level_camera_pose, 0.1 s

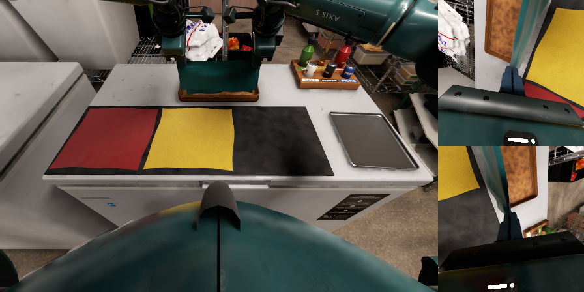R 107 280 535, 1 89 45, 0 -45 89, 2. L -107 279 536, 1 89 45, 0 45 -89, 2. Base. Head 0 52. Camera 1298, 0 79 61, 100 0 0
R527570384501589545500455589002 L473570384501589545500545411002 B500500500 E500500

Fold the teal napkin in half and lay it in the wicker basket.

R527570390501585553500447585005 L473570391500585553501553415000
